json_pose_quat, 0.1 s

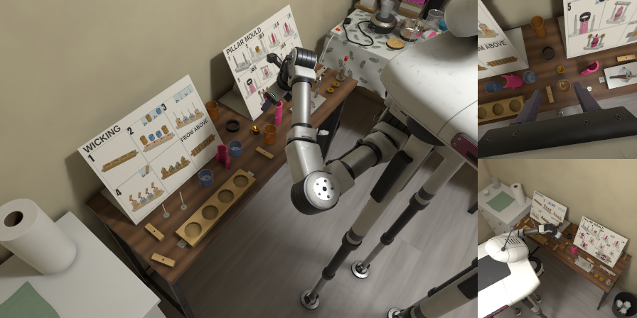R 559 218 212, 38 10 -92, 35 -94 4, 63. Base. Camera -96 709 961, 53 -30 -79, -49 -87 0
{"arm": {"position": [0.559, 0.218, 0.212], "rotation": [0.017, -0.963, -0.178, -0.199], "gripper": 0.063}, "base": [0.000, 0.000, 0.000]}

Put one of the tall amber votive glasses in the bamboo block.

{"arm": {"position": [0.562, 0.213, 0.187], "rotation": [0.012, -0.966, -0.108, -0.235]}}
